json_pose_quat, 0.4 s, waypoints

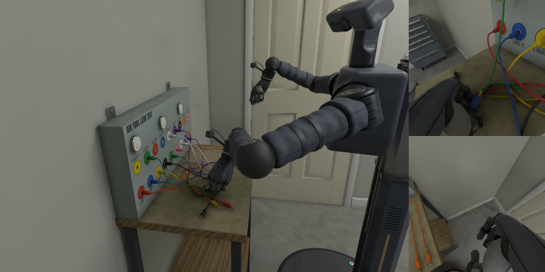R 467 -303 1050, -8 52 -85, 70 -58 -42, 11, tips 17 28 106, 17 66 108, 6 43 74, -10 40 66, -22 39 60. L 494 283 866, 34 -1 -94, 2 -100 2, 0, tips 17 -43 107, 19 -51 108, 7 -45 63, -10 -43 56, -22 -42 51. Base. Camera 170 988 1369, 40 -85 -35, -91 -41 -5
{"right": {"position": [0.467, -0.303, 1.050], "rotation": [0.263, -0.887, -0.375, -0.066], "gripper": 0.011, "thumb": [0.017, 0.028, 0.106], "index": [0.017, 0.066, 0.108], "middle": [0.006, 0.043, 0.074], "ring": [-0.010, 0.040, 0.066], "little": [-0.022, 0.039, 0.060]}, "left": {"position": [0.494, 0.283, 0.866], "rotation": [0.009, 0.985, 0.011, 0.171], "gripper": 0.000, "thumb": [0.017, -0.043, 0.107], "index": [0.019, -0.051, 0.108], "middle": [0.007, -0.045, 0.063], "ring": [-0.010, -0.043, 0.056], "little": [-0.022, -0.042, 0.051]}, "base": [0.000, 0.000, 0.000]}

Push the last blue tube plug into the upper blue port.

{"right": {"thumb": [0.017, 0.029, 0.107], "index": [0.017, 0.065, 0.108], "little": [-0.021, 0.039, 0.060]}, "left": {"position": [0.498, 0.277, 0.856], "rotation": [-0.001, 0.985, 0.009, 0.172], "thumb": [0.023, -0.068, 0.085], "index": [0.025, -0.028, 0.087], "little": [-0.021, -0.042, 0.051]}}
